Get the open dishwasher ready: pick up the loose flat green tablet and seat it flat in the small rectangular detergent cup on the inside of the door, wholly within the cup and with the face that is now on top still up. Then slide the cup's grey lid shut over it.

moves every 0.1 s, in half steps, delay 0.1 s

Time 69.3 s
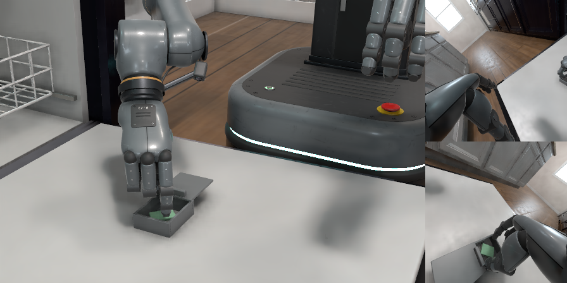C525 R483604431503600499508499400027t517516624i526576625m506544575r487540567e479543544 L552545410501600500546500589096t517513622i529394623m506393625r482393621e617550478

R531492533t501514498i499488498m500500497r500500497
R526504526t500501500i500498500m500500501r500500501
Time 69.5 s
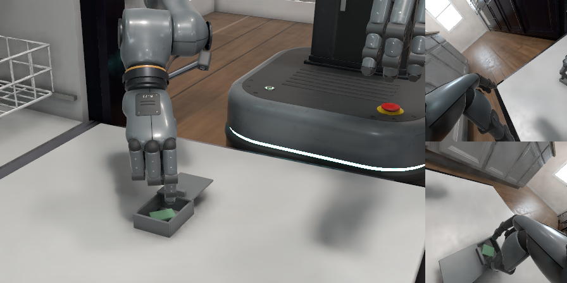C525 R485601434503600499508499400020t517521623i526572625m506544574r487540566e479544547 L552545410501600500546500589096t517513622i529394623m506393625r482393621e617550478

R518514516t500499500i500500501m500500501r500500501
R511518506t499494501i500505501m500500502r500500502
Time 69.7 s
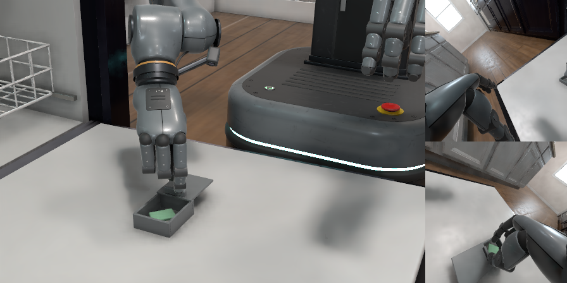C525 R488601437503600499508499400010t517528622i525566624m506544573r487540565e480545550 L552545410501600500546500589096t517513622i529394623m506393625r482393621e617550478

R504516500
hold
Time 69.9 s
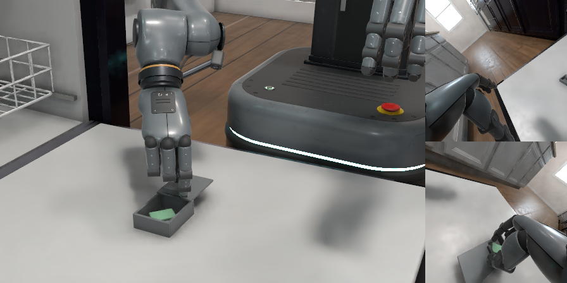C525 R489603438503600499508499400015t517524623i526569625m506544574r487540566e481545550 L552545410501600500546500589096t517513622i529394623m506393625r482393621e617550478

R500502500498500501500
R500500500
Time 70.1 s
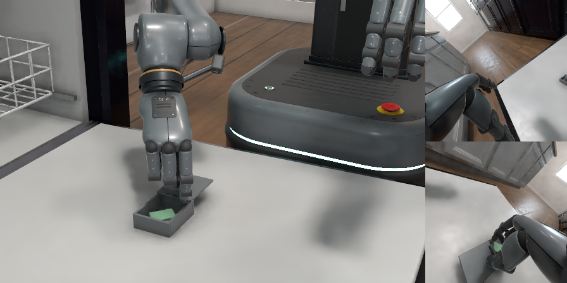C525 R489604438503600499508499400018t517522623i526571625m506544575r487540567e481545550 L552545410501600500546500589096t517513622i529394623m506393625r482393621e617550478

hold
R497498493
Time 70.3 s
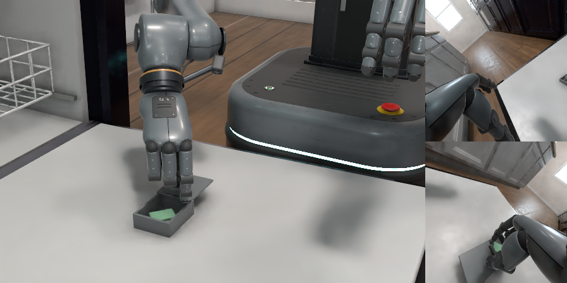C525 R489605438502600499508498400018t517522623i526571625m506544575r487540567e482545551 L552545410501600500546500589096t517513622i529394623m506393625r482393621e617550478

R490498482
R485500469502500499500
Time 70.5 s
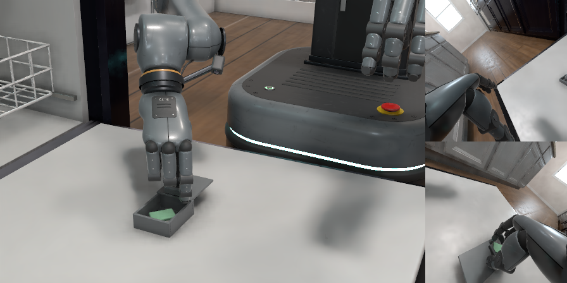C525 R489604437502600499508498400018t517522623i526571625m506544575r487540567e482545550 L552545410501600500546500589096t517513622i529394623m506393625r482393621e617550478

R479500459
R474500454t500501500
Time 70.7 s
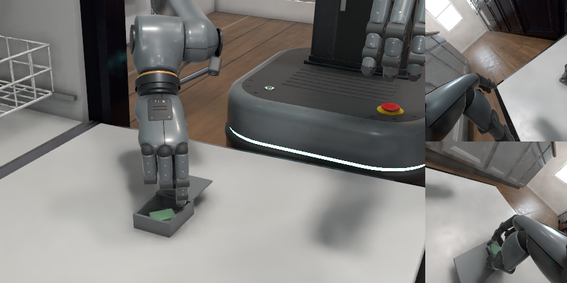C525 R488604434503600499508499400019t517521623i526571625m506544575r487540567e481545547 L552545410501600500546500589096t517513622i529394623m506393625r482393621e617550478

R474500454
R479500459
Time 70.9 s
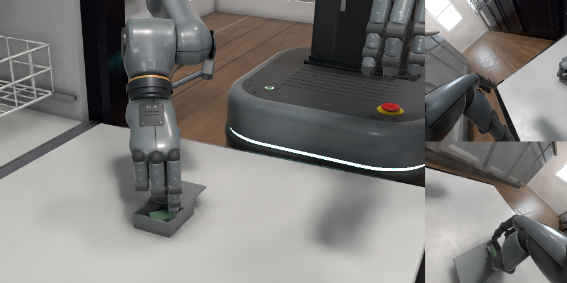C525 R485604429503600500508499400019t517521624i526571625m506544575r487540567e480544541 L552545410501600500546500589096t517513622i529394623m506393625r482393621e617550478

R484500466t500501500
R488500477
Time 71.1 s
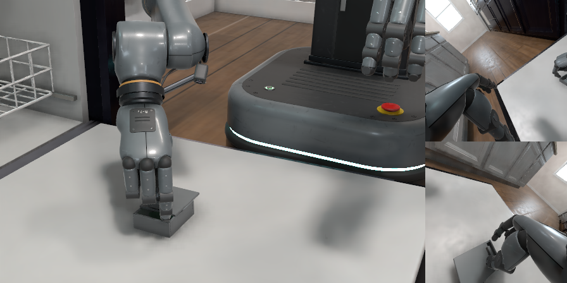C525 R483605425503600500508499400019t517521624i526571625m506544575r487540567e480543537 L552545410501600500546500589096t517513622i529394623m506393625r482393621e617550478

R493500488
R497500493
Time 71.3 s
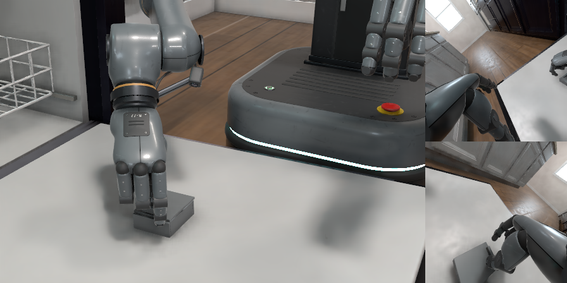C525 R481605422503600500508499400019t517522624i526571625m506544575r487540567e480542534 L552545410501600500546500589096t517513622i529394623m506393625r482393621e617550478

hold
hold
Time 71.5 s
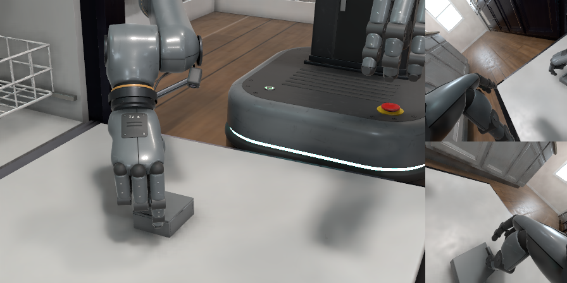C525 R481605421503600500508499400020t517521624i526571625m506544575r487540567e480542533 L552545410501600500546500589096t517513622i529394623m506393625r482393621e617550478

Rt499503500
Rt499504500
R501496502t499496500i501507501
R503488507t499489499i501512500
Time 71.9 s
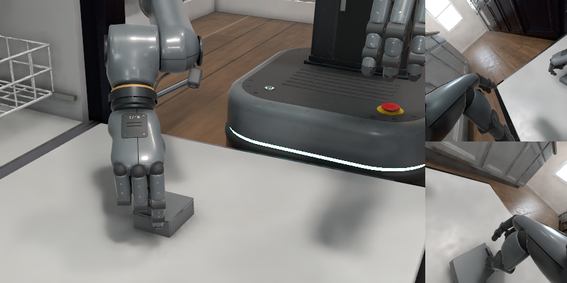C525 R481605421503600499508499400020t517520624i526571625m506544575r487540567e480542533 L552545410501600500546500589096t517513622i529394623m506393625r482393621e617550478

R505470513t499483499i501514500
R509450522t500489500
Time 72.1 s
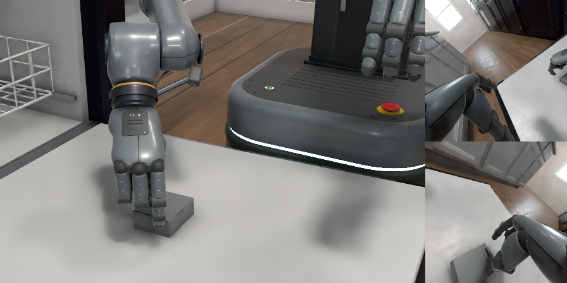C525 R481603422503600499508499400027t517516624i526577625m506544575r487540567e479542534 L552545410501600500546500589096t517513622i529394623m506393625r482393621e617550478

R514432529
R520422537
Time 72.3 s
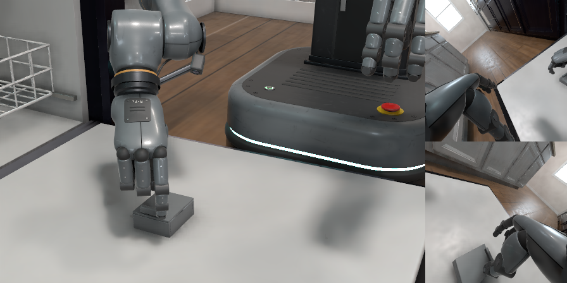C525 R482598424503600499508499400041t516506623i527585625m506544575r487540567e478542537 L552545410501600500546500589096t517513622i529394623m506393625r482393621e617550478

R520424537t500501500
R516438534
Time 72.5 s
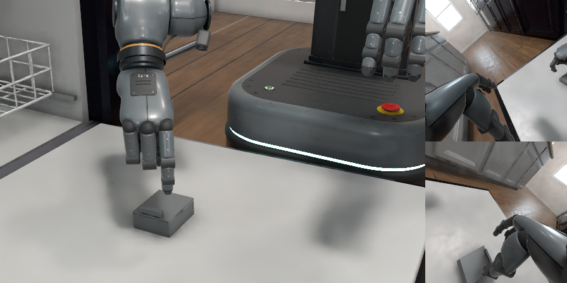C525 R484590427503600499508499400043t516505624i527586625m506544575r487540567e477542541 L552545410501600500546500589096t517513622i529394623m506393625r482393621e617550478

R512460523
R505482511
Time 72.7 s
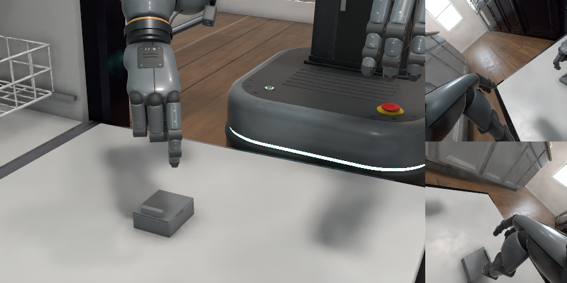C525 R486583431502600499508499400042t517506624i527586625m506544575r487540567e475541545 L552545410501600500546500589096t517513622i529394623m506393625r482393621e617550478

hold
hold
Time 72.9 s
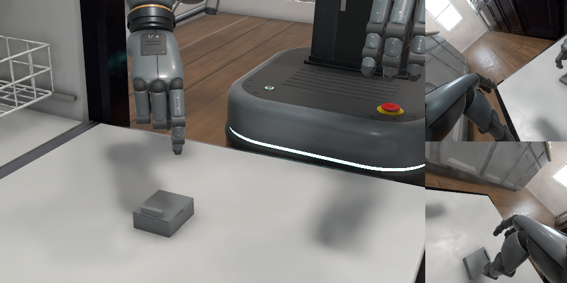C525 R487581433503600499508499400042t517506624i527586625m506544575r487540567e475541546 L552545410501600500546500589096t517513622i529394623m506393625r482393621e617550478

hold
hold
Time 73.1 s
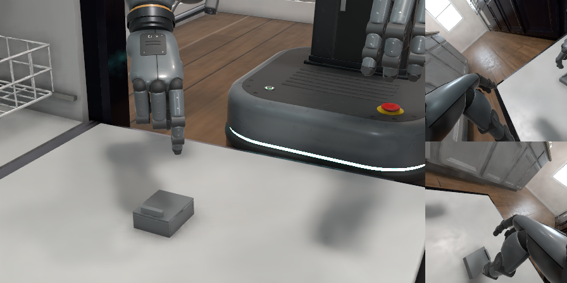C525 R487581433503600499508499400042t517506624i527586625m506544575r487540567e475541546 L552545410501600500546500589096t517513622i529394623m506393625r482393621e617550478

hold
hold
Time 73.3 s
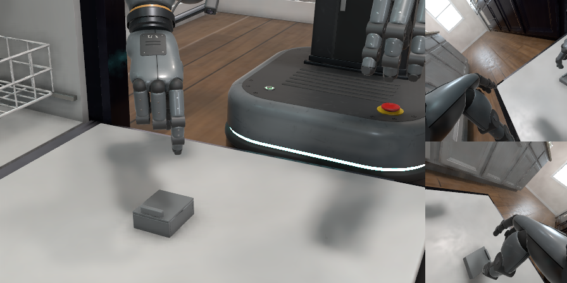C525 R487581433503600499508499400042t517506624i527586625m506544575r487540567e475541546 L552545410501600500546500589096t517513622i529394623m506393625r482393621e617550478

hold
hold
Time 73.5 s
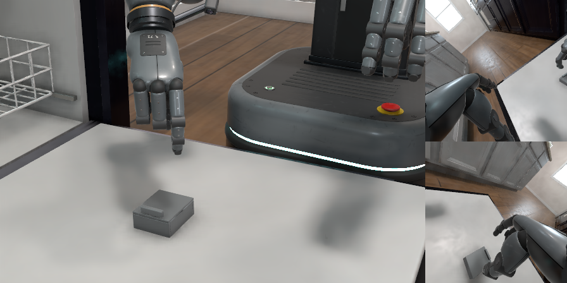C525 R487581433503600499508499400042t517506624i527586625m506544575r487540567e475541546 L552545410501600500546500589096t517513622i529394623m506393625r482393621e617550478

hold
hold
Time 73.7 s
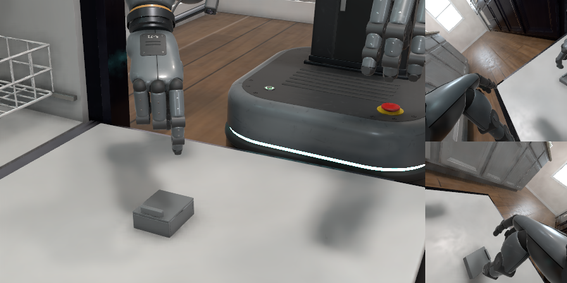C525 R487581433503600499508499400042t517506624i527586625m506544575r487540567e475541546 L552545410501600500546500589096t517513622i529394623m506393625r482393621e617550478

done
